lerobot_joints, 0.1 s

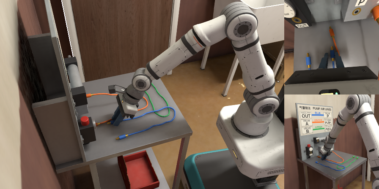R joints 7 23 110 19 19 -28, 657 -47 19, 49 5 -87, 10 -100 0, 22. Torso joints 336. Camera 696 663 840, -15 -71 -69, -98 19 1
{"j1.pos": 6.7, "j2.pos": 23.4, "j3.pos": 109.6, "j4.pos": 18.7, "j5.pos": 18.8, "j6.pos": -28.5, "grip.pos": 20, "t1.pos": 335.9}

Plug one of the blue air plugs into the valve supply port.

{"j1.pos": 6.7, "j2.pos": 23.9, "j3.pos": 109.4, "j4.pos": 19.0, "j5.pos": 18.4, "j6.pos": -28.8, "grip.pos": 20, "t1.pos": 335.9}
